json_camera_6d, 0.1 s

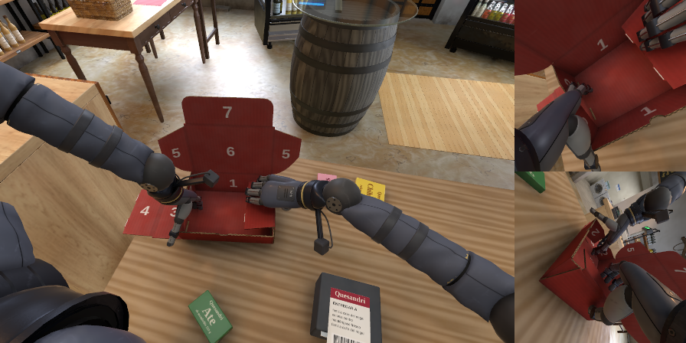R 28 79 666, -17 18 97, -97 -18 -14, 61, tips 15 17 124, 19 96 124, 2 91 125, -13 78 122, -28 80 109. L -167 146 642, 5 94 35, -1 35 -94, 96, tips -17 16 113, 21 -132 105, 5 -134 101, -15 -136 100, -31 -125 84. Base. Head 20 50. Camera 1423, 0 -65 -76
{"right": {"position": [0.028, 0.079, 0.666], "rotation": [-0.151, 0.967, -0.204, -0.973, -0.182, -0.140], "gripper": 0.061, "thumb": [0.015, 0.017, 0.124], "index": [0.019, 0.096, 0.124], "middle": [0.002, 0.091, 0.125], "ring": [-0.013, 0.078, 0.122], "little": [-0.028, 0.080, 0.109]}, "left": {"position": [-0.167, 0.146, 0.642], "rotation": [0.999, -0.048, -0.025, -0.007, 0.348, -0.937], "gripper": 0.096, "thumb": [-0.017, 0.016, 0.113], "index": [0.021, -0.132, 0.105], "middle": [0.005, -0.134, 0.101], "ring": [-0.015, -0.136, 0.100], "little": [-0.031, -0.125, 0.084]}, "base": [0.000, 0.000, 0.000], "head": [0.349, 0.872]}

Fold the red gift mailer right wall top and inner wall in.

{"right": {"position": [0.041, 0.091, 0.689], "rotation": [-0.163, 0.968, -0.193, -0.977, -0.185, -0.105], "gripper": 0.047, "thumb": [0.015, 0.018, 0.124], "index": [0.021, 0.079, 0.125], "middle": [0.004, 0.080, 0.125], "ring": [-0.013, 0.078, 0.122], "little": [-0.028, 0.080, 0.109]}, "left": {"position": [-0.168, 0.156, 0.645], "rotation": [0.998, -0.056, -0.021, -0.004, 0.286, -0.958], "gripper": 0.096, "thumb": [-0.017, 0.015, 0.113], "index": [0.021, -0.131, 0.105], "middle": [0.004, -0.130, 0.105], "ring": [-0.014, -0.132, 0.104], "little": [-0.031, -0.125, 0.083]}, "base": [0.000, 0.000, 0.000], "head": [0.349, 0.872]}
